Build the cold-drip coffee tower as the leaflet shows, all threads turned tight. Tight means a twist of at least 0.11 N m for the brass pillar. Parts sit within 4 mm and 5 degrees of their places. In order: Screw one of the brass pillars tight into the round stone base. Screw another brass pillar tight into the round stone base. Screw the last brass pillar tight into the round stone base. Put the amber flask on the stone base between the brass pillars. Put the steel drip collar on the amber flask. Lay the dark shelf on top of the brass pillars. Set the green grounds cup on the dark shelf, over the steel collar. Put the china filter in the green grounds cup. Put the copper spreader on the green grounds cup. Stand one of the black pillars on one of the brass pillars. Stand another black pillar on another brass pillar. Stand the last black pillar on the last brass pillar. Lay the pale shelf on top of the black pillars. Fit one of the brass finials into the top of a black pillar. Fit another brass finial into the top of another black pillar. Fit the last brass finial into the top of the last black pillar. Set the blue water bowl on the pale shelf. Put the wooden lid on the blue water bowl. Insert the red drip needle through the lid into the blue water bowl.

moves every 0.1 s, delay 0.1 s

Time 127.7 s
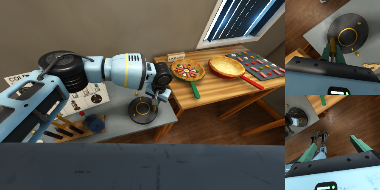C554 R592525292500600499600500499110e629493229 L517617321500600500426500567018e443547304 E501554

L500501500500546500500
L500500500500522500500
L500500500500506500500
hold
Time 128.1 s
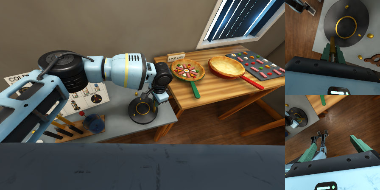C554 R592524292500600499600500499110e629493229 L517617321500600500459500591018e443547304 E501554

hold
L500500500500500500511
hold
hold
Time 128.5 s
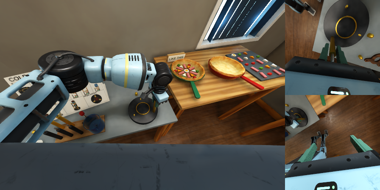C554 R592524292500600499600500499110e629493229 L517617321500600500460500592029e443547304 E501554

hold
L500500500500487500500
L500500500500463500500
L500500501500447500500e500499500
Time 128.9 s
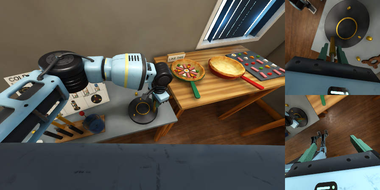C554 R592524292500600499600500499110e629493229 L517617321500600500430500571029e443547304 E501554

L500501500500442500500
L500500500500442500500
L500500500500442500500e500500500
L500500500500442500500
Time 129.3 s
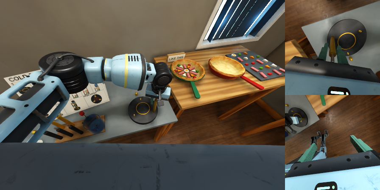C554 R592524292500600499600500499110e629493229 L517617321500600500400500492029e443547304 E501554

L500500500500441500500
L500500500500441500500e500499500
L500500500500442500500
L500500500500442500500
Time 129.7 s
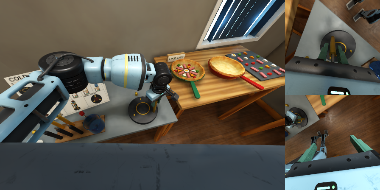C554 R592525292500600499600500499110e629493229 L517617322501600501443501418029e443547304 E501554

L500501500500442500500e500500500
L500500500500455500486
L500500500500478500500
L500500500
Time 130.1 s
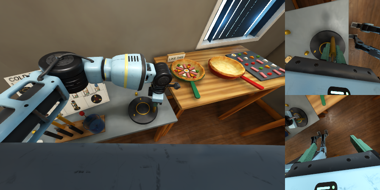C554 R592525292500600499600500499110e629493229 L517617321500600501492501400018e443548304 E501554

hold
L500500500500513500500
L500500500500536500496
L500500500500553500500e502498501
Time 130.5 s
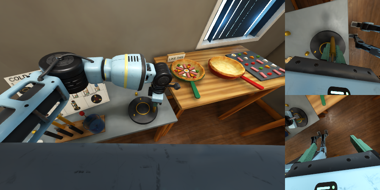C554 R592525292500600499600500499110e629493229 L517617321500600501468501405018e443548304 E501554

L500500500500558500500
L500500500500558500500
L500500500500558500500e501498500
L500500500500559500500
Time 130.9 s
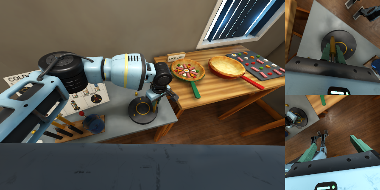C554 R592524292500600499600500499110e629493229 L517617321500600500407500464018e443547304 E501554

L500500500500559500500
L500500500500559500500e501499500
L500500500500559500500
L500500500500558500500
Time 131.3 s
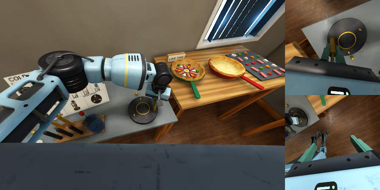C554 R592524292500600499600500499110e629493229 L517617321500600500419500559018e443547304 E501554

L500500500500559500500e501499500
L500501500500546500500
L500501500500523500500
L500500500500506500510
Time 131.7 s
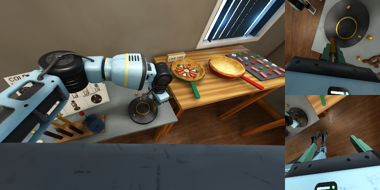C554 R592524292500600499600500499110e629493229 L517617321500600500459500591018e443547304 E501554

hold
hold
hold
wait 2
L500487500
